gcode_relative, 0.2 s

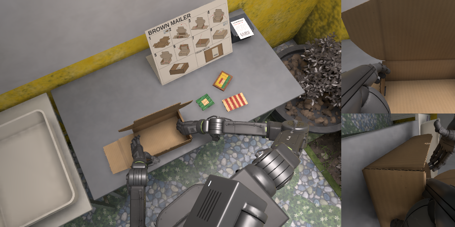R 433 -201 812, 64 -15 -75, 22 97 -1, 4, tips 9 33 102, 19 49 104, 2 49 105, -11 49 102, -24 49 92. L 433 -8 856, 0 -62 -79, -100 -4 3, 81, tips 13 31 89, 17 -110 90, 3 -111 91, -13 -109 89, -26 -105 70. Base. Camera 145 100 2050, 28 -22 -93, -62 -78 0

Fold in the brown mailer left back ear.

T1 G91 G1 X-0.4 Y-0.3 Z0.1 A-0.2 B0.0 C0.9 S0.0
T1 M100 (little) -0.1 1.0 0.1
T2 G91 G1 X-3.5 Y0.7 Z-0.1 A0.1 B-0.4 C1.1 S80.6
